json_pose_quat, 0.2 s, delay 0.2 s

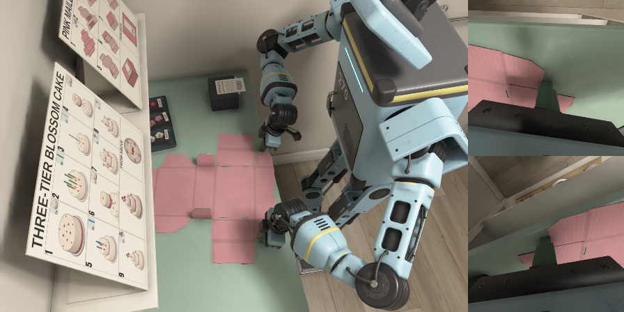R 308 -85 14, 29 -4 -96, 12 99 -1, 0. L 356 274 15, 30 -3 -95, 13 99 2, 0. Base. Camera 492 732 1184, -5 -56 -83, -99 10 0
{"right": {"position": [0.308, -0.085, 0.014], "rotation": [0.147, 0.060, 0.987, -0.014], "gripper": 0.000}, "left": {"position": [0.356, 0.274, 0.015], "rotation": [0.154, 0.067, 0.986, -0.002], "gripper": 0.000}, "base": [0.000, 0.000, 0.000]}

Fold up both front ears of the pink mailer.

{"right": {"position": [0.309, -0.080, 0.012], "rotation": [0.146, 0.060, 0.987, -0.006]}, "left": {"position": [0.356, 0.267, 0.031], "rotation": [0.141, 0.060, 0.986, -0.063]}}
